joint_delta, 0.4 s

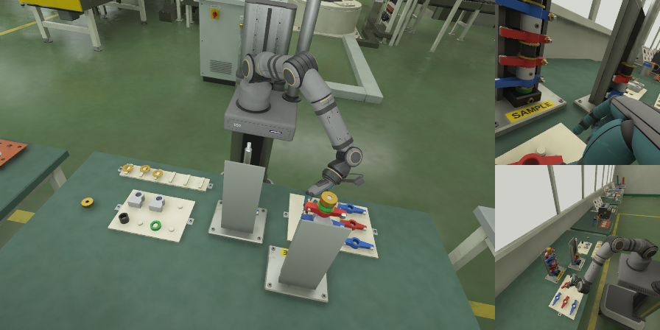R joints -33 62 23 81 95 -73 -3, 512 275 65, 53 8 -85, 35 -93 13, 27, tips 13 12 105, 12 67 106, 5 36 62. Torso joints 536. Base. Camera 1080 92 721, -75 -6 -66, -17 98 10

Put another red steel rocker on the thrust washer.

R485524499464495497489501t500500500i500500500m500500500 B500500500
